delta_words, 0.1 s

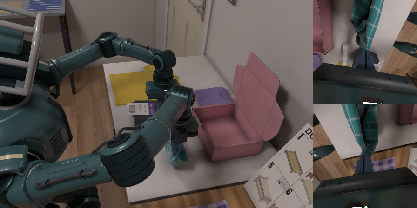R 84 685 644, 0 100 -2, 98 1 20, 2. L 38 678 835, -1 100 -1, -97 -1 -24, 2. Base. Camera 830, 2 61 79, 100 -3 0

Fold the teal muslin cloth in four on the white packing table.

R left 3 up 24 near 2 ccw 1 close 2 L left 4 up 25 near 1 close 2
